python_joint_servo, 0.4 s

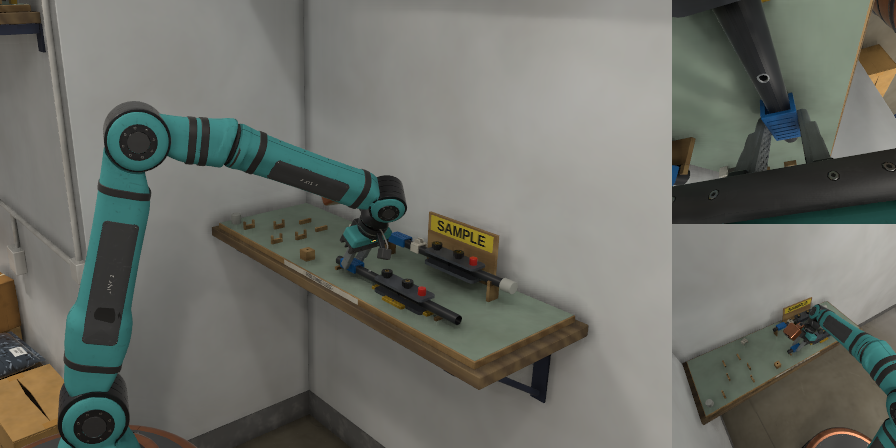R joints 41 9 105 31 79 -118, 607 -323 50, 20 49 -85, -92 38 0, 30. Camera -776 -1100 710, 81 48 -33, 51 -86 0
arm.servo_j([0.713, 0.157, 1.824, 0.539, 1.382, -2.056])
arm.gripper.move(0.030)

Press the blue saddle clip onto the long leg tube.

arm.servo_j([0.713, 0.156, 1.825, 0.539, 1.377, -2.061])
arm.gripper.move(0.042)
